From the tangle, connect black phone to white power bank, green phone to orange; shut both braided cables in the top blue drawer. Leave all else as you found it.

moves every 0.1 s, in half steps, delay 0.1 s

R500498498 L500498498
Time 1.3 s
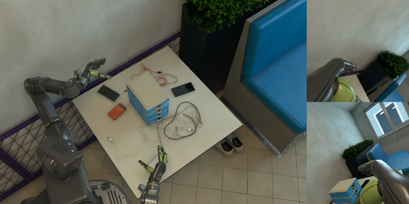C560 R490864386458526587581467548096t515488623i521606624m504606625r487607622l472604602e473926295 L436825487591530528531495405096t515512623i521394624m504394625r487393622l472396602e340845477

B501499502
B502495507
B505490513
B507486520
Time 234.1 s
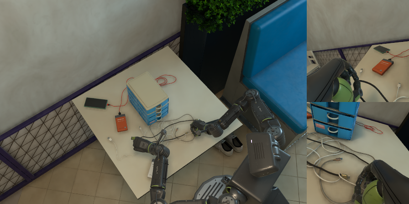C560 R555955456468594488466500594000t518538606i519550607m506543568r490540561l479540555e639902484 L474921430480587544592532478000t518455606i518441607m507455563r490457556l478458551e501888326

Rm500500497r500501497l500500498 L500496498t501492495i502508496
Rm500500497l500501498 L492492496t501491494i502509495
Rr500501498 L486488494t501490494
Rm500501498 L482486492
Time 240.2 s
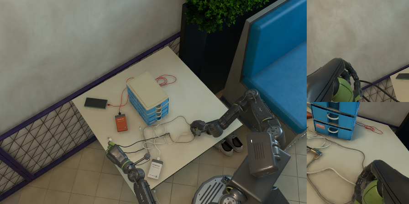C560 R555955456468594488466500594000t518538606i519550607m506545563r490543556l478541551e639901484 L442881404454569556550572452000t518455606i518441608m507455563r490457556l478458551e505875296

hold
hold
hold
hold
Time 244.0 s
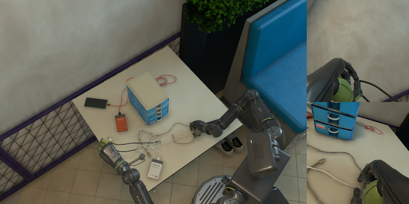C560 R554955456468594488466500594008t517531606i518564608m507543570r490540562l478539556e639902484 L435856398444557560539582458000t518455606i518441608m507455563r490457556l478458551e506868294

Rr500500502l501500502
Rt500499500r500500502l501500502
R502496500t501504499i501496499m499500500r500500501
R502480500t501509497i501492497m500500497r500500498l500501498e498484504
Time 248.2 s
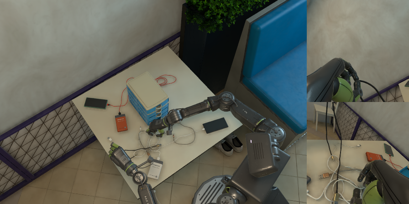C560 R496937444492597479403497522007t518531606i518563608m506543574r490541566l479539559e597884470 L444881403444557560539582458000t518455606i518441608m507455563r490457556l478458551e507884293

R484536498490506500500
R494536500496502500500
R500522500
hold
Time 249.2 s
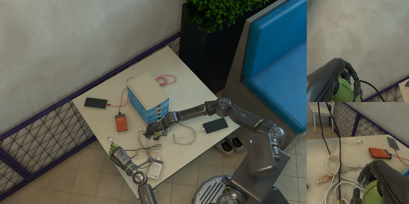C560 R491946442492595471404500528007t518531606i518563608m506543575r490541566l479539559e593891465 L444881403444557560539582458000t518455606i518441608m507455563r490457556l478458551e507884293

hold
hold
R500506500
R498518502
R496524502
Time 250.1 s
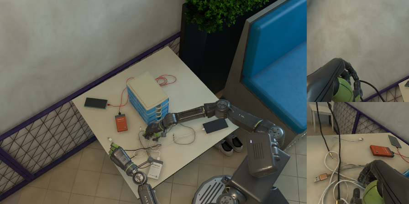C560 R490951443492595471404500528007t518531606i518563608m506543575r490541566l479539559e592894463 L444881403444557560539582458000t518455606i518441608m507455563r490457556l478458551e507884293

Rt500505500i501495500
hold
Ri501495500
Ri500495500
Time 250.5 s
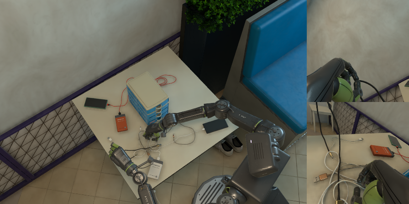C560 R489951443492595471404500528001t518535606i519559608m506543575r490541566l479539559e592894463 L444881403444557560539582458000t518455606i518441608m507455563r490457556l478458551e507884293

Rt500501500i500495500
Rt500501500i500495500
Rt500502500i501495499
Rt500503500i501495499
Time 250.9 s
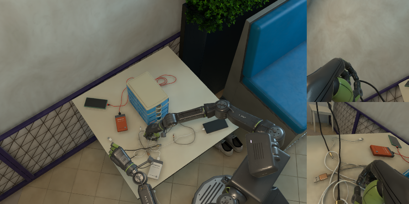C560 R489951443492595471404500528000t518536606i519554608m506543574r490541566l479539559e592894463 L444881403444557560539582458000t518455606i518441608m507455563r490457556l478458551e507884293

Rt500503500i501495499
Rt500504500
Rt499505500
Ri500497498
Rt500503497m500500499
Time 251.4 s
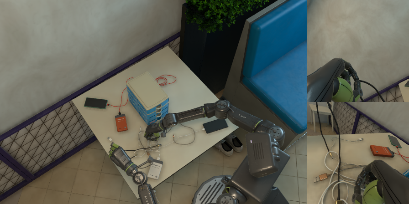C560 R489951443492595471404500528000t518539608i519551609m506543575r490541566l479539559e592894463 L444881403444557560539582458000t518455606i518441608m507455563r490457556l478458551e507884293

R504496500t500506495i501493495m500500497r500500498l500500498
R510486502t501509494i502490493r500500497e502488508
R516476502m500500497l501500497e508482516
R520470502m500500497r500500497e516480520
R526470504m500500497r500500497l501501498
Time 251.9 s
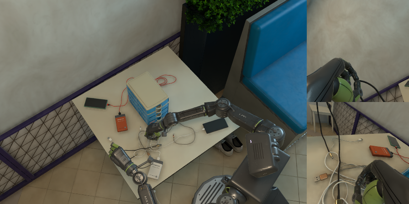C560 R490950443491595471404500528000t518538607i519550608m507543572r490541563l478539558e593892465 L444881403444557560539582458000t518455606i518441608m507455563r490457556l478458551e507884293

R530466504m500500497l501501498
R534468504m500500497r500500497l500500498
R536476508m500500497l500500498
R536488510m500500497r500501497l500500498
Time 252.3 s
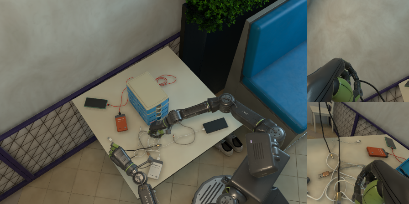C560 R497943444491595471404500528000t518538607i520550608m507543568r491541560l479540555e598888470 L444881403444557560539582458000t518455606i518441608m507455563r490457556l478458551e507884293

R536502514m500500497l500501498
R538514516r499501498l500501498
R538520518m500501498r499501498
R536520516l500501499
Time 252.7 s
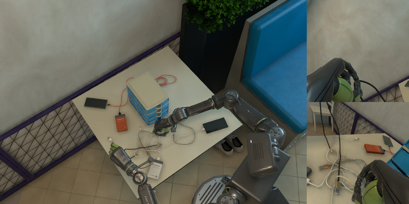C560 R504943447491595471404500528000t518538607i520550608m507543564r490541557l479541552e605888475 L444881403444557560539582458000t518455606i518441608m507455563r490457556l478458551e507884293

R524512510m500501499r500501499
R510504504r500501499
hold
hold
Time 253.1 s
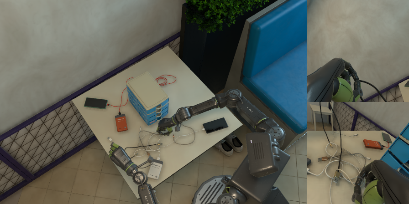C560 R509946449491595471404500528000t518538607i520550608m507545563r490542556l478542551e610890478 L444881403444557560539582458000t518455606i518441608m507455563r490457556l478458551e507884293

hold
hold
R508492484
R512486466
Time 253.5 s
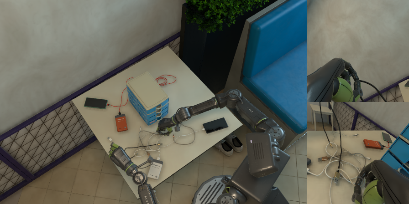C560 R509947449492595471404500528000t518538607i520550608m507545563r490543556l478542551e610890478 L444881403444557560539582458000t518455606i518441608m507455563r490457556l478458551e507884293

R516488458e496490500
R516492458
R516502460
R516512462
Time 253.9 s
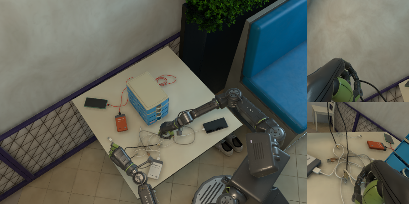C560 R511945442492595471404500528000t518538607i520550608m507545563r490543556l478542551e610888478 L444881403444557560539582458000t518455606i518441608m507455563r490457556l478458551e507884293

R518516462
R516514464
R510508476
hold
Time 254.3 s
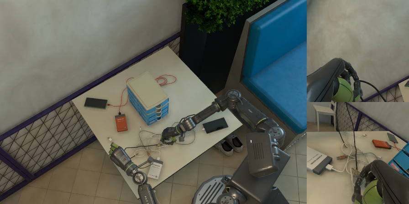C560 R514948433491595471404500528000t518538607i520550608m507545563r490543556l478542551e609891477 L444881403444557560539582458000t518455606i518441608m507455563r490457556l478458551e507884293

hold
hold
hold
hold
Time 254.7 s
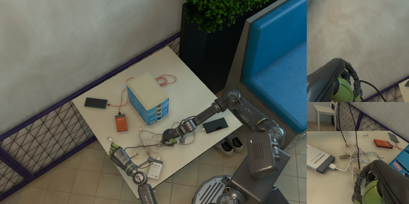C560 R514948432492595471404500528000t518538607i520550608m507545563r490543556l478542551e609892477 L444881403444557560539582458000t518455606i518441608m507455563r490457556l478458551e507884293

L514464508498504500500
L526432514498510498500
L534416516498512498500
Re500500500 L534420516498510498500e496450506
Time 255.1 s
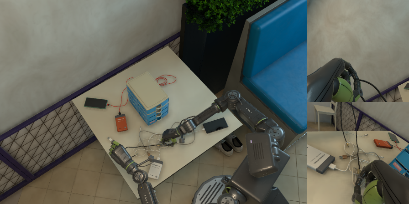C560 R514948432492595471404500528000t518538607i520550608m507545563r490543556l478542551e609892477 L446874405446558561538581456000t518455606i518441608m507455563r490457556l478458551e506880294

L536422518500510500500e498452508
L540426520500512500500e498458510
L546432522500512500500
L552436526502512500500
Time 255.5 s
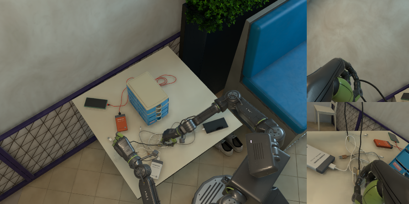C560 R515949432492595471404500528000t518538607i520550608m507545563r490543556l478542551e609892477 L453861408451559564536581453000t518455606i518441608m507455563r490457556l478458551e506870295

L556442528502512502500
L560444528502512502500
L562444528504512502500
L560444528504512502500
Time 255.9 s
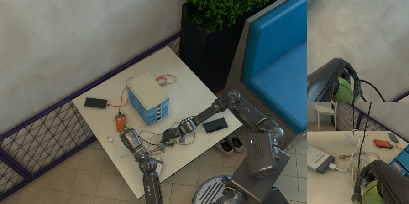C560 R514948432492595471404500528000t518538607i520550608m507545563r490543556l478542551e609892477 L465847414457558569530581450000t518455606i518441608m507455563r490457556l478458551e505864298

L556442526504512502500
L554436526504510502500
L548432522506510502500e500466522
L542430518506510502500
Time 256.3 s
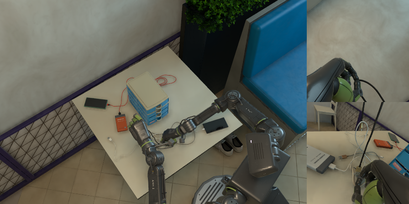C560 R514948432492595471404500528000t518538607i520550608m507545563r490543556l478542551e609892477 L477834420463556574525583450000t518455606i518441608m507455563r490457556l478458551e505860303

L540426516506508504500
L536430514506506504500
L524454510504504502500
L510482502502502500500
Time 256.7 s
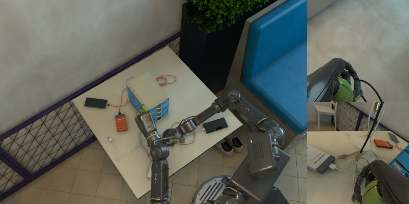C560 R514948432492595471404500528000t518538607i520550608m507545563r490543556l478542551e609892477 L485820424466552579520586452000t518455606i518441608m507455563r490457556l478458551e505853307

hold
L502498498
hold
hold
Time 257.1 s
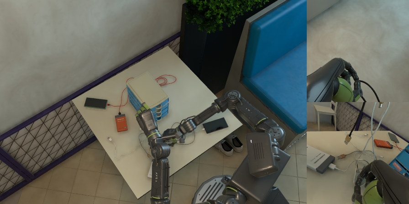C560 R514948432492595471404500528000t518538607i520550608m507545563r490543556l478542551e609892477 L486818424467551579520586453000t518455606i518441608m507455563r490457556l478458551e505852308

hold
hold
hold
hold
